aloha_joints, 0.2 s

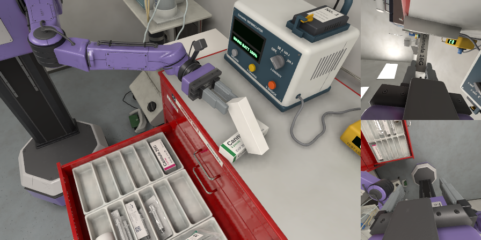R joints 137 13 83 77 86 131 -161, 419 0 1186, 0 0 -100, 0 -100 0, 94. L joints 84 -12 -87 77 -161 -61 103, 726 547 999, 97 22 -9, -22 98 0, 27. Torso joints 671. Camera 1047 257 1436, -58 29 -76, 46 89 -2
[1.461, -0.217, -1.518, 1.350, -2.802, -1.071, 1.802, 0.29, 2.387, 0.231, 1.445, 1.341, 1.507, 2.282, -2.816, 1.00, 0.671]

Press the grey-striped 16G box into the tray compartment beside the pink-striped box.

[1.486, -0.215, -1.480, 1.444, -2.755, -1.281, 1.839, 0.27, 2.387, 0.232, 1.446, 1.342, 1.507, 2.281, -2.815, 1.00, 0.671]
